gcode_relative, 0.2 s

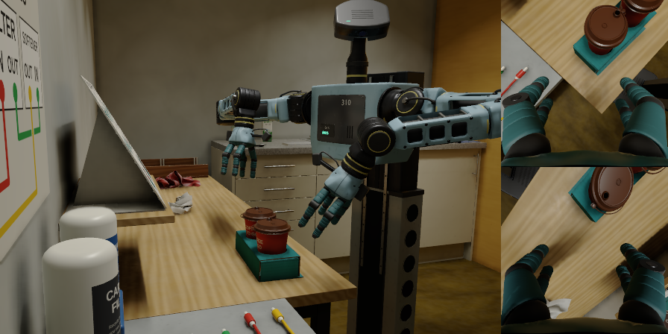R 378 -144 212, 18 10 -98, 84 50 21, 100, tips 18 -58 131, 19 58 131, -19 58 131, -19 -58 131. L 401 248 161, 24 -44 -86, -88 -47 0, 99, tips 18 58 131, 19 -58 131, -19 -58 131, -19 58 131. Base. Camera 1018 933 415, -53 -84 -15, -85 53 1

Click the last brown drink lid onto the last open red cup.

M2
